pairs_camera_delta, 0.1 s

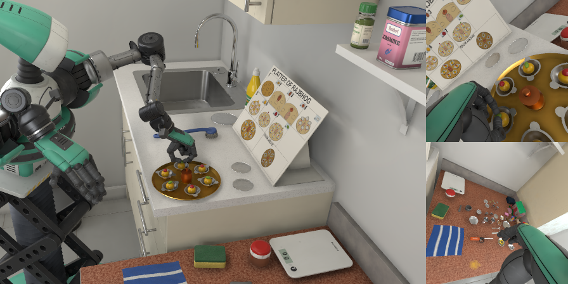R -297 98 931, -6 87 50, 96 19 -21, 96, tips 15 -12 123, 21 106 124, 4 106 125, -13 107 122, -28 104 102. L -103 71 1451, -8 86 50, -95 8 -29, 0, tips 17 -35 106, 19 -54 108, 7 -43 68, -10 -41 60, -22 -40 55. Base. Camera 813, 6 -87 -50

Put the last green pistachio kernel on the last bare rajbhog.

R: position x=+0 y=+0 z=+0 thumb thumb_x=+0 thumb_y=+0 thumb_z=+0 | L: position x=+0 y=+0 z=+0 rotation rx=+0.0 ry=-0.1 rz=+0.1 grip=+1 thumb thumb_x=+0 thumb_y=-3 thumb_z=-1 index index_x=+0 index_y=+3 index_z=-2 middle middle_x=+0 middle_y=+0 middle_z=+1 ring ring_x=+0 ring_y=+1 ring_z=+0 little little_x=+0 little_y=+0 little_z=+0 | base forward=+0 left=+0 turn_left=+0.0
